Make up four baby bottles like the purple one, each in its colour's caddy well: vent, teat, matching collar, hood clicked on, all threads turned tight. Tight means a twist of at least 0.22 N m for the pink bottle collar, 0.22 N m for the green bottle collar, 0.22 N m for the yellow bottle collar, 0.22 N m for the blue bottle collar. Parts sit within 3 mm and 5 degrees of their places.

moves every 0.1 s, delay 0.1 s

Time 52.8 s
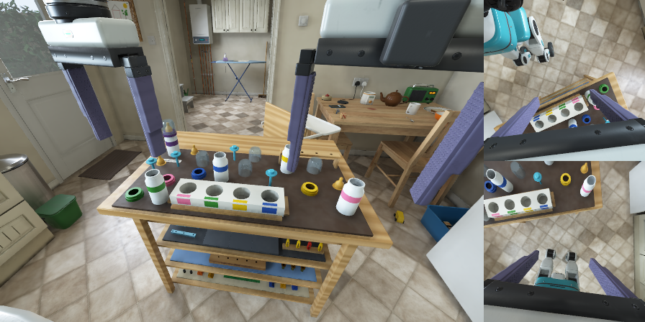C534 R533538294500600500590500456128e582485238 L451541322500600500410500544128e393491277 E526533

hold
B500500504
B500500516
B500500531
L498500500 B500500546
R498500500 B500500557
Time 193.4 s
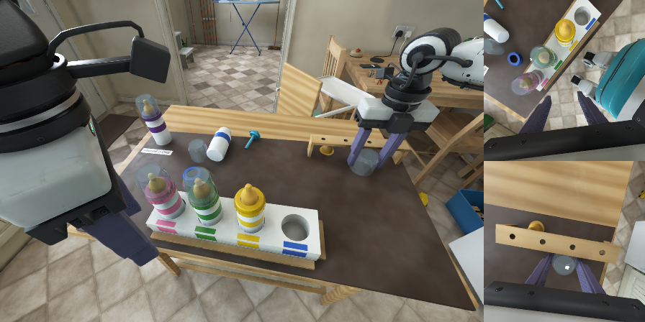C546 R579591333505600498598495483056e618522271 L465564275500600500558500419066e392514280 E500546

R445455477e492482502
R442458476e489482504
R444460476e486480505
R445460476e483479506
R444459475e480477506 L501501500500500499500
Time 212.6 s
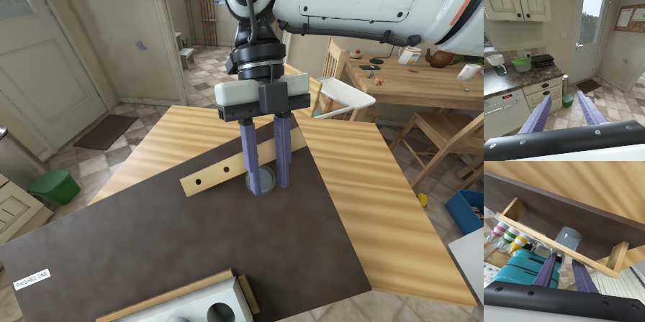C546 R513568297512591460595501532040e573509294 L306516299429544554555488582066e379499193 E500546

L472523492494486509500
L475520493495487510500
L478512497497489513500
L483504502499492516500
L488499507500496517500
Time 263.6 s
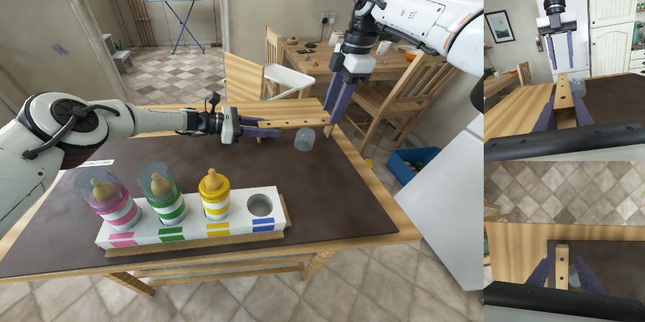C547 R567579371501600501493501400056e578519296 L529589369598519510510500400036e438540301 E500546

R493499495500518500500
R492499495499518501500
R492500495499518501500
R492500495500518500500
R492500495500518500500
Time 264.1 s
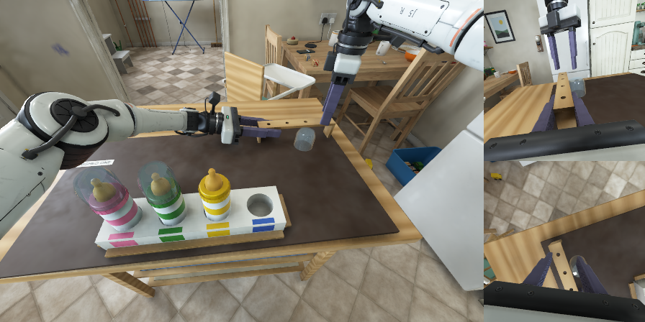C547 R562578368500600500460501408061e580517295 L530589368598519510510500400036e438540301 E500546

R492499495500518500504
R493499496500518500500
R493499495500518500505
R492500495500518501500
R492500495500518501500
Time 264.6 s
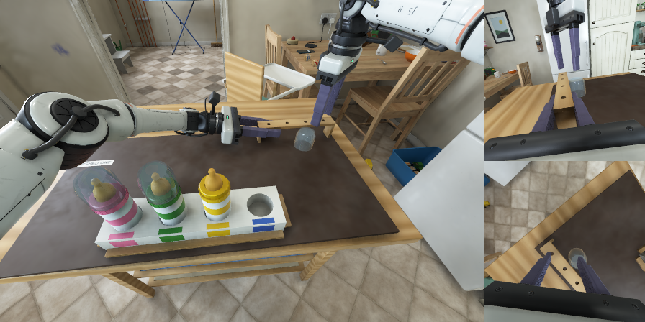C547 R557578365501600500429501430066e582515294 L530589368598519510510500400036e438540301 E500546

R492500495500518500500
R492499495500518500503
R492499495500518500500
R492499495500518500500e498494499
R492500496500517500500e497494499
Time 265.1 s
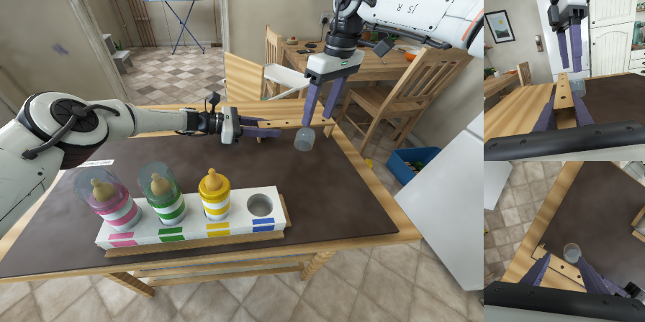C547 R553578362501600500409501458069e582513293 L530589368598519510510500400036e438540301 E500546

R492500496500516500500
R494500496500514500500
R495500497500512501503
R496500497500510501500
R497499498500507500500
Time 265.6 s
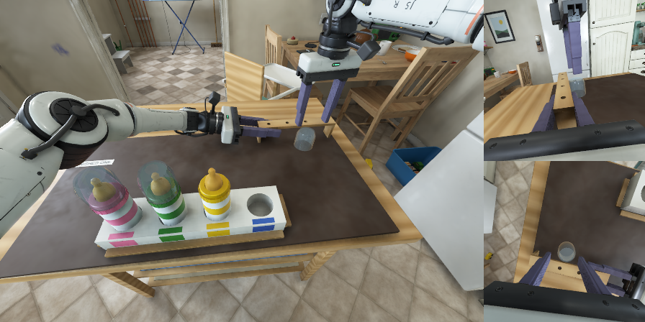C547 R550578360501600500402501482069e582511293 L530589368598519510510500400036e438540301 E500546

R498500499499504500500
R498500499499503500500
hold
hold
hold
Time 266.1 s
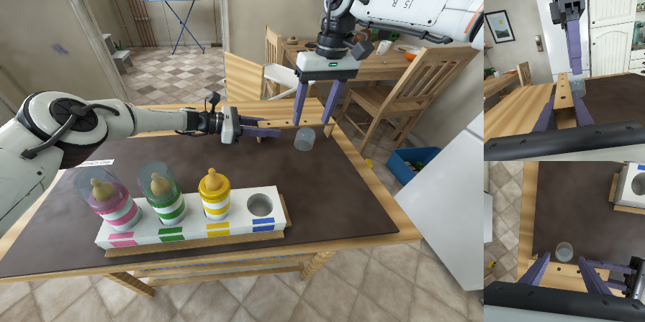C547 R549577360501600499400501491072e581511293 L530589368598519510510500400036e438540301 E500546

R501503501
R501507500
R500513500
R499517500500500500497
R499519500
R500520500
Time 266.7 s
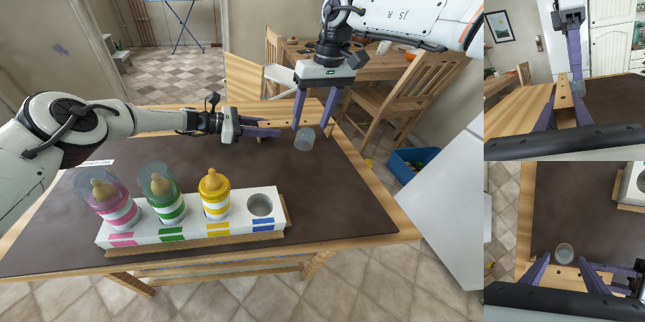C547 R548583360501600499400501491072e582514293 L530589368598519510510500400036e438540301 E500546

R500520500
R499519500
R500516500
R500513500
R500508501
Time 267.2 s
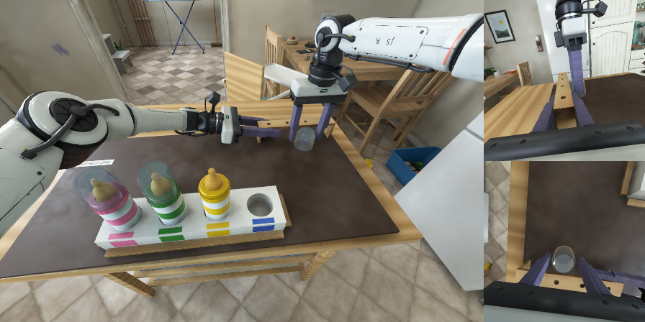C547 R548593360501600499400501491069e583518294 L530589368598519510510500400036e438540301 E500546

R500505500
R500502500
R500501500
R500500500501500500471
hold
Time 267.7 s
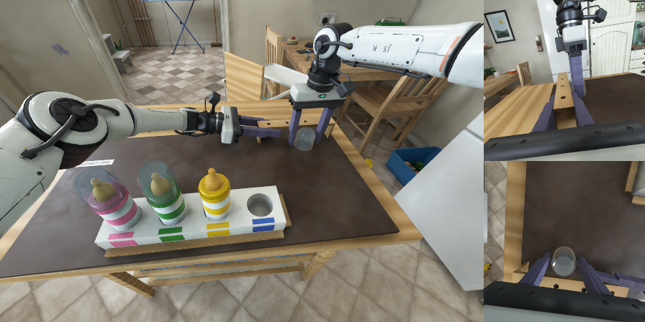C547 R548595360501600499400501491069e583519294 L530589368598519510510500400036e438540301 E500546

R500500500500500500500
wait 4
R499500499
R499500498
R499500496
R499500495
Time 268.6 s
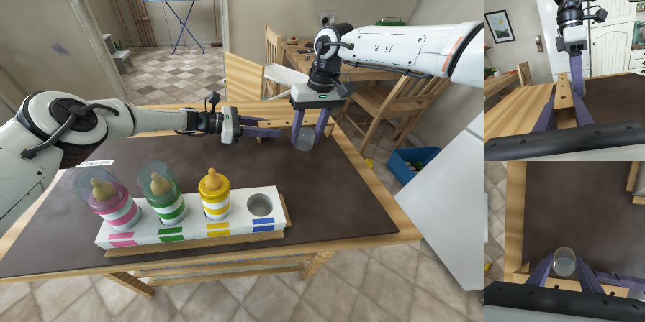C547 R549595359501600500400501491056e584518294 L530589368598519510510500400036e438540301 E500546

R499500493
R500500491
R500500488
R499500500499500500500 L500499500500500500500
hold
